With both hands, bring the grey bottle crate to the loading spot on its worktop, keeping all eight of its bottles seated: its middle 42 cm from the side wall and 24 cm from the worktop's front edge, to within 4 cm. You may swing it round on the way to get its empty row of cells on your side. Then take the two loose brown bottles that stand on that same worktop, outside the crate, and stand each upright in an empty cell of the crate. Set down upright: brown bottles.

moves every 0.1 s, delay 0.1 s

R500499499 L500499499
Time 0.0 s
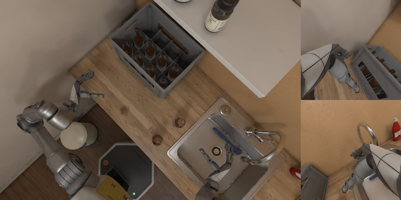C582 R577719223484545588598500519104t509490633i525612635m507613635r489613631e595720099 L436716298577553537549489414104t509510633i525388635m506387635r489387631e342741254

R500497499 L499497499
R500493498e500495500 L499493499e500493501
R499487498e500488500 L500487498e500487500
R499481498e500482500 L500480498e501481500
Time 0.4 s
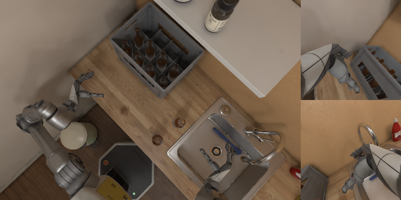C582 R577717223484545588598500519104t509490633i525612635m507613635r489613631e595719099 L436715298576553537549489414104t509510633i525388635m506387635r489387631e342740254

R500476498e500477501 L499475498e501476501
R500472499e501475501 L499472498e501473503
R500472499e501475502 L500472499e501473503
R500474499e500477501 L500474499e500474502
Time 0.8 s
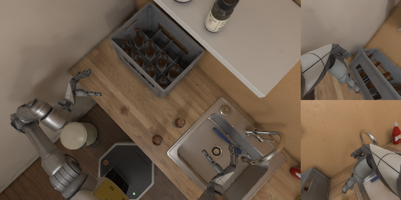C582 R577707223484545588598500519104t509490633i525612635m507613635r489613631e595710099 L436704298576553537549489414104t509510633i525388635m506387635r489387631e343731254

R499477498e500478501 L500476499e500476501
R499477498e500478500 L500477498e500477501
R499477498e500479501 L500477498e500478501
R500477499e500479501 L499477498e500478500
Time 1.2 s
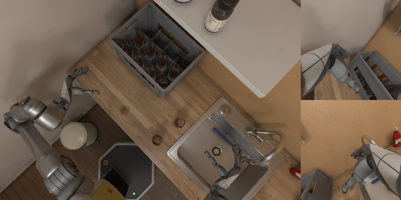C582 R577697223484545588598500519104t509490633i525612635m507613635r489613631e595700099 L436695298577553537549489414104t509510633i525388635m506387635r489387631e343720255

R500477499e500478501 L499476499e500477501
R500479499e500479500 L500478499e500478500
R500479498e500479500 L500479498e500478500
R499478498e500479500 L500478498e500478500
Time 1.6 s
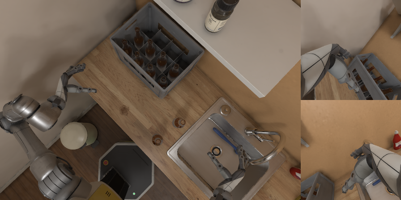C582 R577688224484545588598500519104t509490633i525612635m507613635r489613631e595691099 L436685298577553537549489414104t509510633i525388635m506387635r489387631e343711255

R499476498e500478501 L499476498e500477501
R500477499e500480501 L499477498e501478501
R500480499e500481500 L500480499e500480499
R500485498e499483499 L500485499e500484497
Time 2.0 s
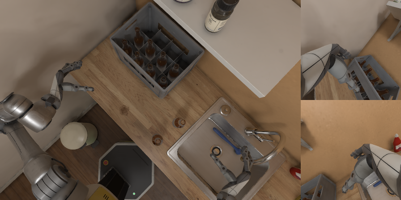C582 R577679224484545588598500519104t509490633i525612635m507613635r489613631e595682099 L436676298576553537549489414104t509510633i525388635m506387635r489387631e343702254

R499491498e500490499 L499491498
L499496498
R500499499
hold
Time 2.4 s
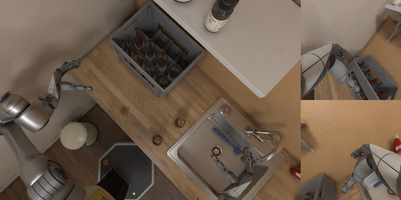C582 R577676223484545588598500519104t509490633i525612635m507613635r489613631e595677099 L436673298577553537549489414104t509510633i525388635m506387635r489387631e342698253

hold
hold
R495501503497494503500t500503501i500497501m500497500r500497500 L503502506500499501500t500497501i500503501m500503500r500503500
R490504509492487508500t501506501i500494501m500493500r500493500 L507506515500498502500t501494501i500507501m500507500r500507500
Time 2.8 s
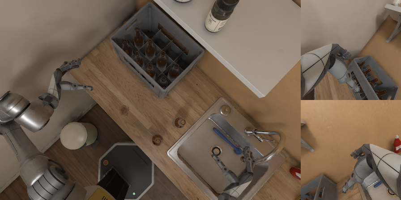C582 R577676224483546587598500519104t509490633i525612635m507613635r489613631e595677099 L436673298576553537549489414104t509510633i525388635m506388635r489387631e342698254

R485507518487479514500t501509500i500491500m500490500r500490500 L511508522499498502500t501491500i500510500m500510500r500510500
R481509526485473520500t502510500i500490500m500489500r500490500 L512508525499498502500t502489500i500510500m500511500r500511500
R475509531486468527500t502509500i500491499m500489500r500490500e501521545 L512510527499498503500t502491499i500509499m500511500r500511500
R471509534489468533500t502510500i500491500m500489500r500489500 L513510528499497503500t502491500i500509500m500511500r500511500
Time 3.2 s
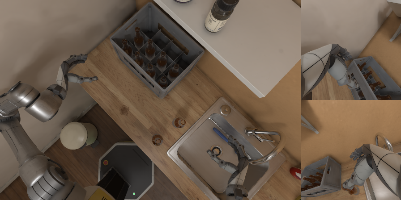C582 R569680232447552566584528546084t510501634i525601636m506601635r489602631e596676105 L440677308574556538552490415083t511499634i525399636m506399635r489399631e344694257

R470508535493472539500t502510500i500490500m500489500r500489500 L513510528499497503500t502491500i500510500m500511500r500511500
R469508536496479544500t502510500i500489500m500489500r500489500 L513510528500497503500t502489500i500511500m500511500r500511500
R471508536498489547500t502510500i500490500m500495500r500495500 L512510529500497503500t502490500i500505500m500505500r500505500
R474507535498499549500t501504500i500496500m500495500r500495500 L512510529500497503500t501496500i500504500m500505500r500505500
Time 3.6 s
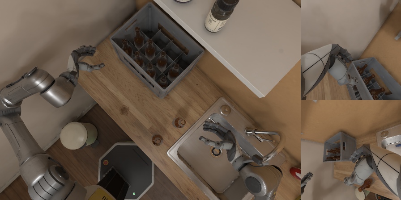C582 R555682246408514536535569564059t512512634i525588636m506587635r489588631e592692129 L446683321569560540556491417058t512487634i525412636m506413635r489412631e348688263

R478507533496507549500t500503500i500497500r500497500 L513510528499497503500t500497500i500503500e518490518
R481508532494512549500t500501500i500498500m500498500 L513509528499497503500t500494500i500506500m500503500e519493518
R485509530491516548500t501513498i500491499m500496499 L514509528499497503500t500500501i500501500m500501500e523496519
R487509529488517546500t500501500i500499500m500499500 L514510528500497503500t500496500i500503500m500502500
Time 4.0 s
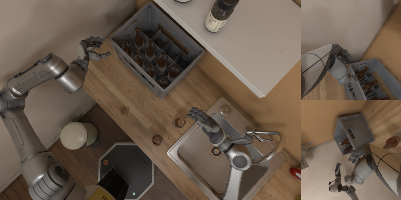C582 R547683261423456546488581557051t513517634i525584636m506584635r489585631e579715142 L451688334565564542559492420048t513481634i525417636m506416635r489415631e354683270

R488510528485518545500t500499500 L514510529500497503500t500502500i500499500m501500500
R488510527483518545500 L514510529499497503500m500499500
R489511525482518545500i500502500 L514511529499497503500m500499500
R490511524481517544500 L514511529500497503500
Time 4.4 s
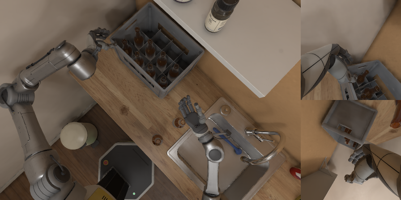C582 R544687275475436572450573548049t513518634i525583636m506583635r489585631e569729144 L457693347560568543563494423049t513482634i525417636m507416635r489416631e363684277

R489511522480514543500 L514510528500498503500e531512514
R489510521479512542500e547411523 L515510528500498503500e531513512
R491511519478511542500e538401531 L515510528499497503500e531511512
R495513519475512542500e518417535 L514510528499497503500
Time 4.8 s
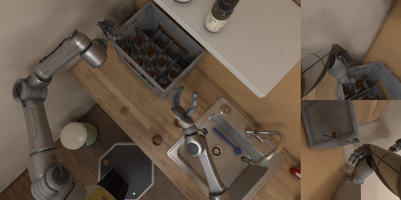C582 R542692286525460588422546543050t513518634i525584635m506583635r489584631e579711150 L462698360555571544566496425050t513482634i525416636m507416635r489416631e374687282

R492515518473511542500e503438534 L513510529500497503500
R489515518472509542500e496447532 L513510528500497503500
R487514517472507542500e492449531 L514510526500497503500e530497510
R487513517472506541500 L514509524500497503500e528491510
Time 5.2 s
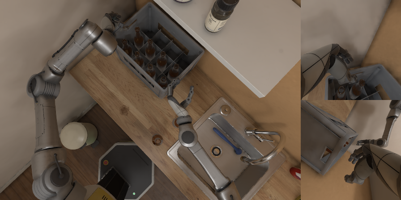C582 R539701295545516588411510544050t513518634i525584635m506583635r489584631e582683163 L468703373550574545569497428050t513482634i525416636m507416635r489416631e387690287

R488512515473504538500 L511506521500498502500e525490509
R489511514475503534500 L509505518500498502500e522490507
R491507510480502527500 L507504515e518488506
R494504506487502518500 L506503512500499501500e516489505
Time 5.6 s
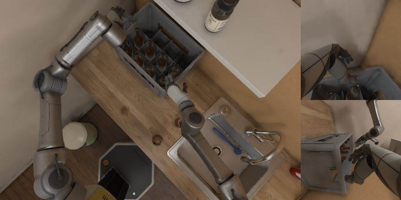C582 R534709301528566570416482551050t513518634i525584635m506583635r489584631e577664174 L472707382546576546571499430050t513482634i525416636m507416635r489416631e396685290

R497501502493501510500 L503501506e511494503
R500500499 L502499500
hold
hold
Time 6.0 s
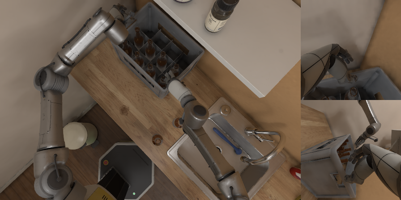C582 R532711303520575563419477554050t513518634i525584635m506583635r489584631e573656178 L474708385545577546572500430050t513482634i525416636m507416635r489416631e399682292

hold
R499499498
L499498498
L499497497
hold
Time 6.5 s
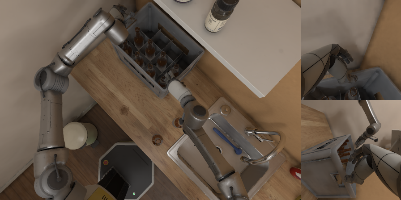C582 R532711302520575563419477554050t513518634i525584635m506583635r489584631e573656178 L474708385545577546572500430050t513482634i525416636m507416635r489416631e399682291

L500498497
hold
hold
R501506500t500503500i500497500m500497500r500497500 L502505499t500497500i500503500m500503500r500503500
R501513501t501505500i500495500m500495500r500495500 L503512501t501495500i500505500m500505500r500505500
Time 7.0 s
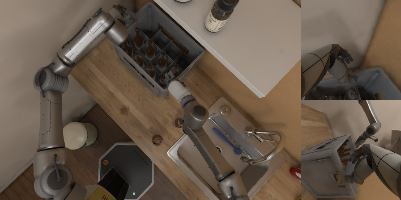C582 R532711302520575563419477554050t513518634i525584635m506583635r489584631e573656178 L473708385545577546572500430050t513482634i525416636m507416635r489416631e399682291

R502519502i500495500m500495500r500495500 L505518502i500505500m500505500r500505500
R502521503t501504500i500495500m500495500r500495500 L506521503t501496500i500505500m500505500r500505500
R502522503t500503500i500495500m500495500r500495500 L506522502t501496500i500505500m500505500r500505500e511507500
R502521503t500503500i500495500m500495500r500495500 L505521502i500505500m500505500r500505500e511503501
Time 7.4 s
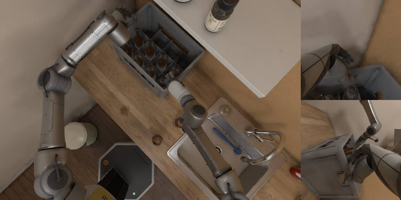C582 R533718304520575563419477554039t514523634i525578635m506578635r489579631e573662180 L475715386545577546571500430040t514478634i525422636m506421635r489421631e401685291

R502519502500501500500t500503500i500495500m500495500r500495500 L504517501t501497500i500505500m500505500r500505500e510502501
R501514501t501503500i500495500m500495500r500495500 L503514501t501497500i500505500m500505500r500505500e510505500
R500507500t501503500i500495500m500495500r500495500 L502507500t501496500i500505500m500505500r500505500
Rt501504500i500495500m500495500r500495500 Li500506500m500505500r500505500
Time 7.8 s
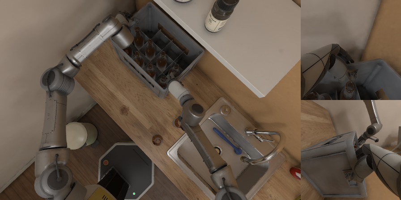C582 R534726306520576562419477554030t515526634i525572635m506572635r489573631e571670181 L477723388545577546571500430030t515474634i525428636m506428635r489427631e404686292

Ri500495500m500495500r500495500 Lt501496500i500506500m500505500r500505500
Rt501504500i500495500m500495500r500495500 Lt501496500i500506500m500505500r500505500
Ri500495500m500495500r500495500 Li500506500m500505500r500505500
Rt501504501i500494500m500495500r500495500 Lt501496500i500506500m500505500r500505500
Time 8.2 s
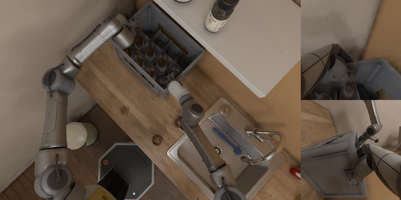C582 R534727306520575562419477554020t515530634i525566636m506565635r489567631e571670181 L478724388545577546572500430019t515469634i525435636m506434635r489434631e404687292

Rt501504501i500494500m500495500r500495500 Lt501496501i500506500m500505500r500505500
Rt501504501i500494500m500495500r500495500 Li500501500m500505500r500505500
Rt501506500i500500499m500497500r500494500 Lt501496500i500500499m500505500r500505500
Rt501507499i500501499m500500499r500499500 Lt501494500m500505500r500505500
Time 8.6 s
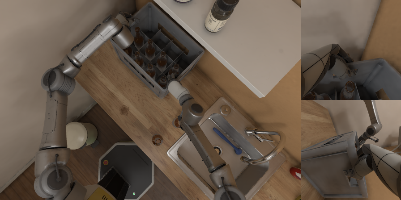C582 R533727306520575562419477554010t516534635i525560636m506560636r489561632e571670181 L477724388545577546572500430009t516465635i525439636m506440636r489440631e404687292

Rt502515495i498491497m500496498r500497499 L501498497t501493500
Rt503528489i497482494m500491496r500494497 Lt500498499i500502499m500501499r500503500
Rt504536482i496476489m499486493r500491496 Lt501487495i498510497m500505497r500503500
Rt504536482i496477489 Lt503474488i497518493m499509495
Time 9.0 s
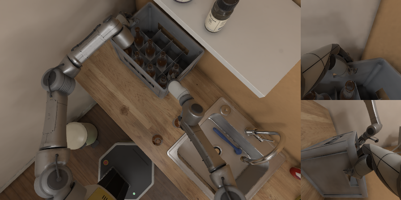C582 R534727306520575562419477554006t516538634i525559636m507560636r489561632e571670181 L478724388545577546571500430005t517461635i525438636m507442636r489445632e404687292

Rt504537482 Lt504464482i496522490m499512493
Rt504537483r500493497 Lt504465482m499511494
Rt504536483m500487494 L499496497t504466483i496522490r500501500
Rt504536483 Lt502473488i499519492m500508496
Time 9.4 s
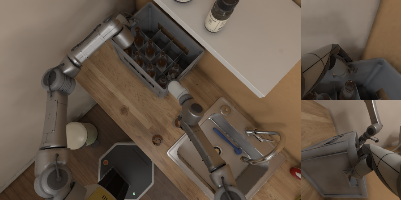C582 R534727306521576562419477554005t516538634i523558635m506559635r488560632e571670181 L478724388545577546571500430001t517459633i523439635m506445635r489447632e404687292

Rt504536483 L499496497t502475489i499518492
Rt504536483 Lt502471487i496520492
Rt504537483 Lt503468484i495521490m499510495
Rt503537483i497478490 Lt503466483i495522489
R501497497t503536483 L500493497t503466483
R501492497t503536482 L500488497t503466483
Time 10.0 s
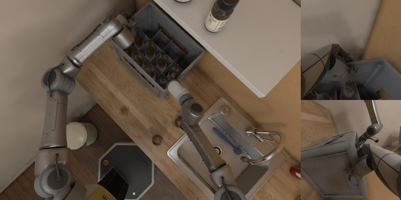C582 R534727306521576562419478554005t516538634i524558636m507558636r488560632e571670181 L477724388545577546572499430001t517459634i527440636m507445635r489448632e404687291

R498487492t503537482 L498483493501501500500t503466483m499510494
R492483484501501500500t503537482i495479490 L495479486501502500500t503466483
R483482473502502500500t503537482 L490479478501503500500t504465482i497521490
R475483462502503500500t505538481i495478489m498489493 L485481470501504500500t504465482
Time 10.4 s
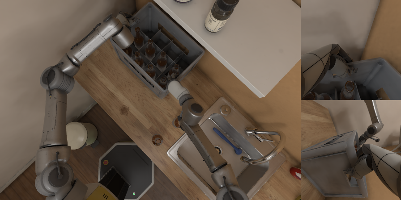C582 R533726305521576561420478556005t516537634i526558636m507558636r488559632e573669180 L478723387545577545571500430001t517460634i524440635m506445636r489448632e402685291

R470482455501503501500t505538481 L483485465501505500500t504465482
R470484455501504501500t505538481r500494498 L482484464501505500500t505464482i490519491
R471489458501504500500t505538481m500489494 L483486465501505500500t505464482
R471494460501504500500t505538481 L485489467501505500500t505463482i490517492
